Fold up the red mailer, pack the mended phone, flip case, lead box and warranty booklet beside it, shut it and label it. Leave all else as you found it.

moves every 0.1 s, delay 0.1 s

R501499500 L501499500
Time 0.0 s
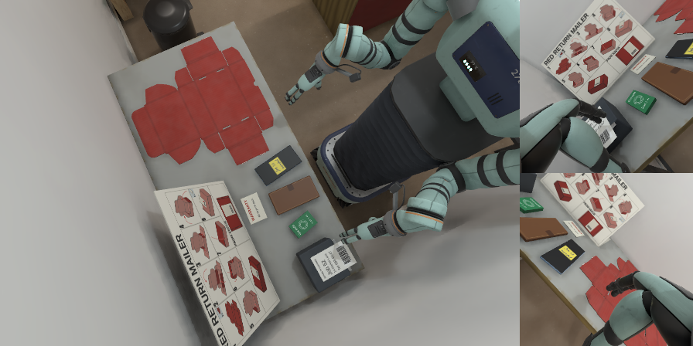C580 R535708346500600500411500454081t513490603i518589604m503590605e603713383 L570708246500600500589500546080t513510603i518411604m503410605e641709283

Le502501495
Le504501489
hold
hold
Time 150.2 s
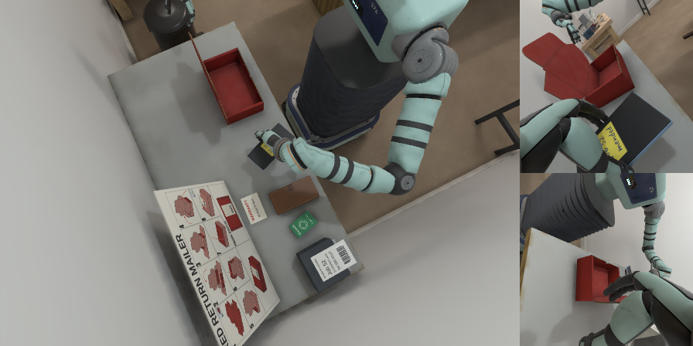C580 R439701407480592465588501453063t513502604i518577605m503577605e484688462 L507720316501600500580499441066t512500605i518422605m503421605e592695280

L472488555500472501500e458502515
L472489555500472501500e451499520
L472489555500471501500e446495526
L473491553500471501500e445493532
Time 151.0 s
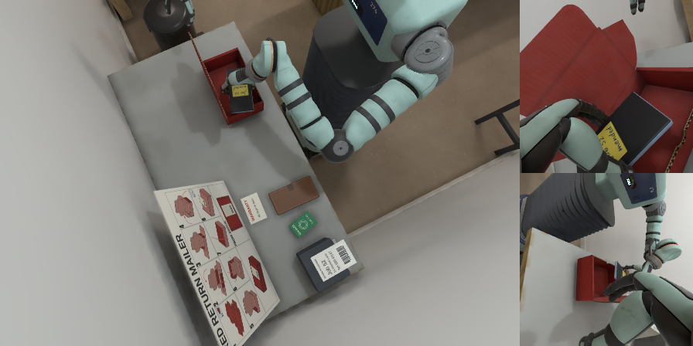C580 R439701407480592465588501453063t513502604i518577605m503577605e484688462 L482716359501600501598499522066t512500605i518422605m503421605e550690306

L486515523500481501500
R502498499 L492524513500489501500
L497531505500495500500
L501532501
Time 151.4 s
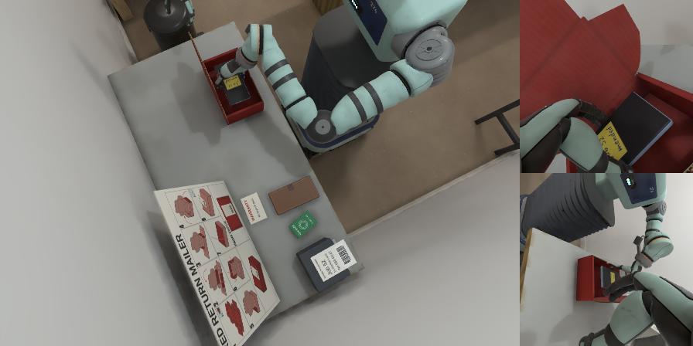C580 R439701407480592465588501453063t513502604i518577605m503577605e484688462 L477728365501600501591499540066t512500605i518422605m503421605e545693316

L502529501
L502522500
L502516500t502471498i499519500m500511500
L501508499
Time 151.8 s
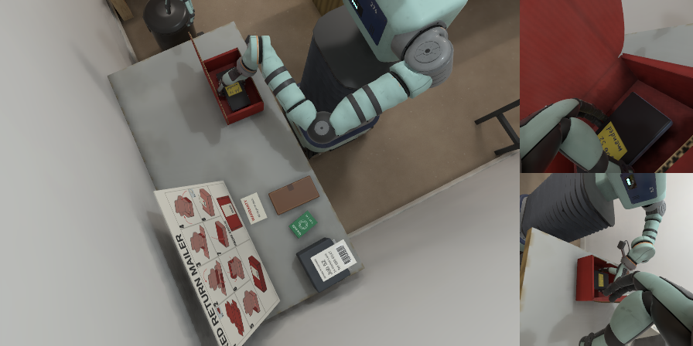C580 R439701407480592465588501453063t513502604i518577605m503577605e484688462 L478737366500600501591499540066t512500605i518422605m503421605e547699317

hold
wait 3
L502499500t501478500i500514501m500508500
Lt500493501i500505501m500503500
Lt500501500i500499500m500499500
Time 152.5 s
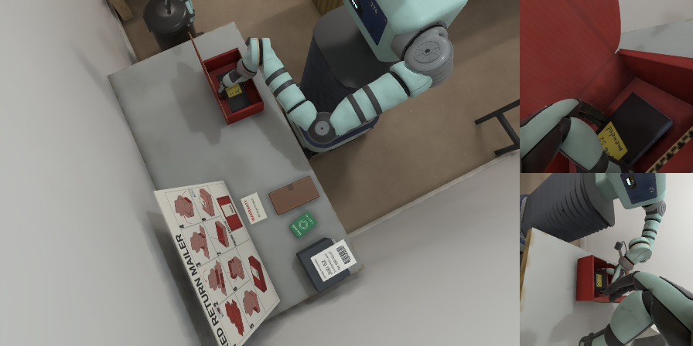C580 R439701407480592465588501453063t513502604i518577605m503577605e484688462 L478738366500600501592500540068t513501605i518421606m503421605e547700317

L501498500500500500500t500501500i500499500m500499500
Lt500501500i500498500m500498500
Lt500501500i500498500m500497500
Lt500505500i500494500m500493500
Lt500507499i500493499m500492500
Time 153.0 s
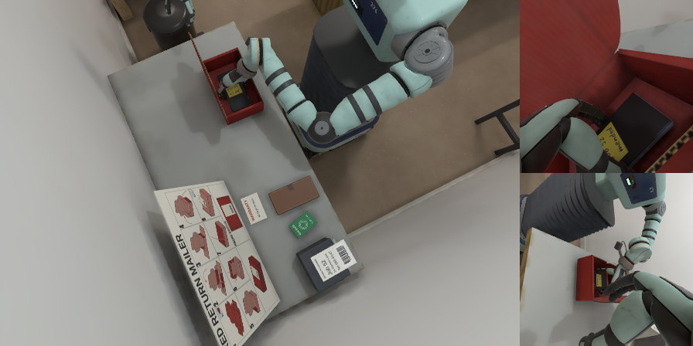C580 R439701407480592465588501453063t513502604i518577605m503577605e484688462 L477738366500600500592500540075t513505605i518417606m503417605e547699317

Lt500505499
L502499499
L502495499
L503473498500501500500
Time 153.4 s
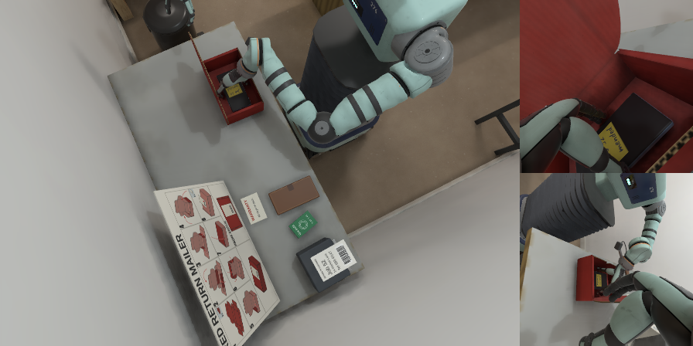C580 R439701407480592465588501453063t513502604i518577605m503577605e484688462 L478738366500600501592500540080t513510604i518412605m503411605e547699317

L505452493500503500500
L511455482500509500500
L519470469500515500500
L526485455500521500500
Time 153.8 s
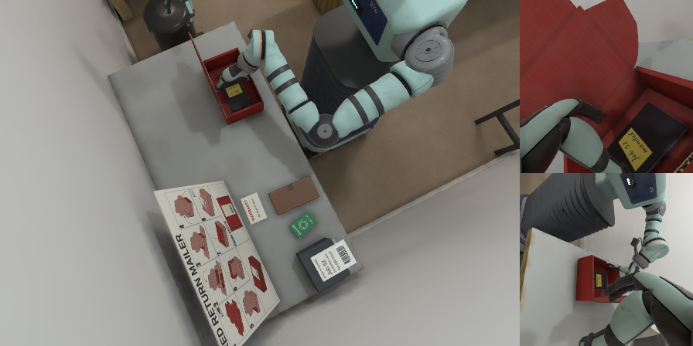C580 R439701407480592465588501453063t513502604i518577605m503577605e484688462 L481722360500600500595500531080t513510603i518412605m503411605e551693307

L531495446500526500500
L533500443500528500500
L534501442500528499500
L534501442500528499500
